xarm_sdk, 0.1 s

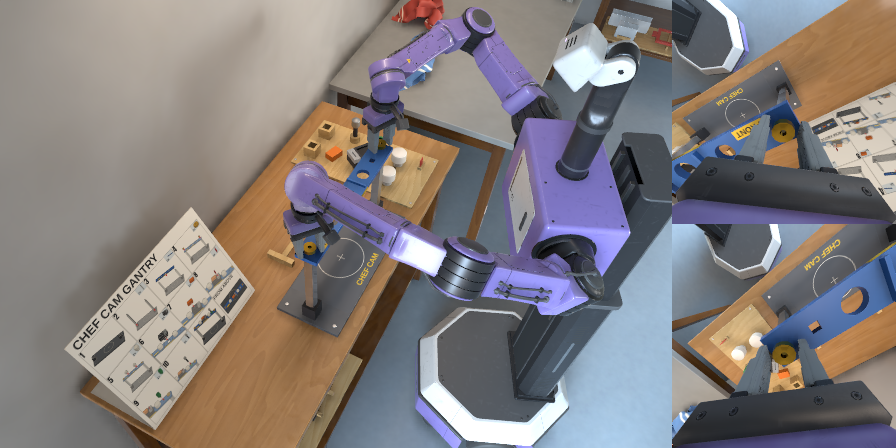R 456 -202 252, 0 0 -100, 74 67 0, 40. L 600 151 252, 0 0 -100, 88 48 0, 40. Camera 488 899 1269, 5 -63 -78, -100 -9 1
right.set_servo_cartesian([456.4, -201.8, 251.8, -180.0, 0.1, 132.0])
right.set_gripper_position(361)
left.set_servo_cartesian([600.0, 150.8, 251.6, 179.9, 0.0, 118.4])
left.set_gripper_position(360)

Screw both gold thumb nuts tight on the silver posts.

right.set_servo_cartesian([456.8, -201.8, 252.3, -179.8, -0.1, 163.1])
left.set_servo_cartesian([600.1, 151.0, 252.4, 179.9, 0.0, 149.3])
